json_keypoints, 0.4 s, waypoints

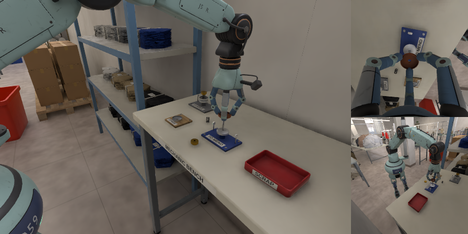R 611 201 103, 0 1 -100, -100 -7 0, 36, tips 0 -26 146, 23 13 146, -22 13 146. Base. Camera 370 -346 390, 13 88 -46, 99 -16 -3
{"arm": {"points": [610.5, 199.0, 223.4, 638.7, 202.6, 103.4, 582.7, 198.7, 103.3], "thumb": [0.0, -26.3, 146.2], "index": [23.0, 12.9, 146.4], "middle": [-22.2, 12.8, 146.1]}, "base": [0.0, 0.0, 0.000]}

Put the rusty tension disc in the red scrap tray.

{"arm": {"points": [618.0, 158.4, 236.9, 645.2, 158.6, 118.2, 606.3, 173.4, 116.6], "thumb": [0.0, -20.4, 144.2], "index": [14.4, 8.6, 143.3], "middle": [-14.1, 8.4, 142.7]}, "base": [-0.1, 0.0, 0.000]}
